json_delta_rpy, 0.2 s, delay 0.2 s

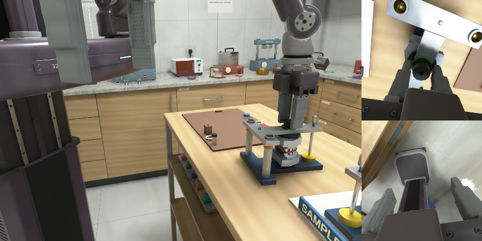R 316 -152 1165, 0 0 -100, 0 -100 0, 94. L 484 260 988, 1 0 -100, -65 76 0, 36. Base. Camera 489 -351 1187, -42 85 -33, 90 44 -3

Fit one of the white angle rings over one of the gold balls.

{"right": {"position": {"x": -0.3, "y": 0.0, "z": 0.1}}, "left": {"position": {"x": -0.1, "y": 0.4, "z": 1.9}, "grip": 0.39}}
